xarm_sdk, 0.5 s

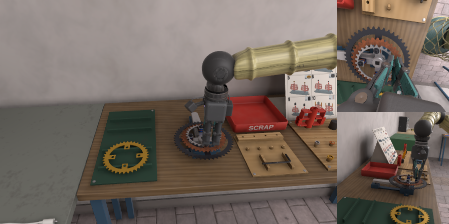R 629 -32 95, 0 1 -100, -94 34 1, 8. Camera 119 229 558, 81 -20 -55, -25 -97 -2
arm.set_servo_cartesian([629.3, -32.1, 94.8, 179.7, 0.4, -110.1])
arm.set_gripper_position(58)

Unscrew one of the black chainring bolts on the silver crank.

arm.set_servo_cartesian([644.1, -31.4, 93.7, 180.2, 0.1, -49.9])
arm.set_gripper_position(0)
